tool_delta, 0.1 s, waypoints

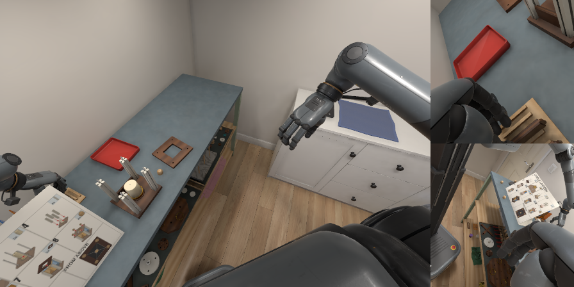R 263 400 362, 0 100 -1, -86 0 -50, 64, tips 17 6 124, 27 87 125, 6 87 125, -16 87 121. L -628 644 292, -18 97 -15, -40 -21 -89, 18, tips 17 -30 124, 25 -64 125, 6 -63 125, -14 -64 121. Base. Camera 724, 0 76 65, 100 0 0

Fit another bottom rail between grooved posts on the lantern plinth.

R500500500500500499501t500499500i500500500m500500500r500500500 L504493539500499500499t500500500i500500500m500500499r500500500
